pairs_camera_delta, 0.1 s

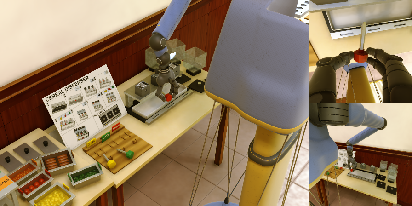R 76 -38 2302, 12 75 65, 79 -46 40, 33, tips 0 -28 176, 15 26 178, -15 28 178. Base. Camera 1522, 1 -80 -60

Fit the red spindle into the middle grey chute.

position x=+26 y=-40 z=+27 rotation rx=+1.0 ry=-5.5 rz=-5.7 grip=-15 thumb thumb_x=+0 thumb_y=+19 thumb_z=-6 index index_x=+0 index_y=-15 index_z=-5 middle middle_x=+0 middle_y=-15 middle_z=-5 | base forward=+0 left=+0 turn_left=+0.0
